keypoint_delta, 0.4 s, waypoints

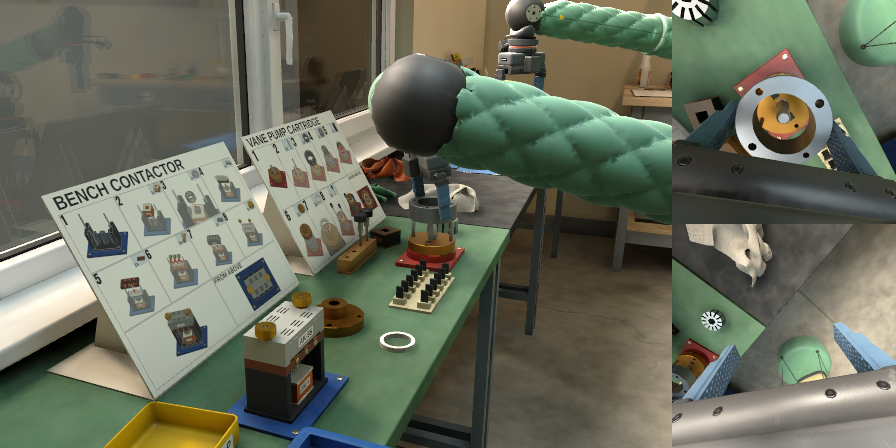R 438 194 1559, 0 100 -1, 87 0 49, 110. L 192 360 1252, 16 99 6, 33 0 -94, 96. Camera 474, 0 30 95, 100 1 0

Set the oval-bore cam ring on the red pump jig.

R500500500500500500500500500 L500507500496500509503500490
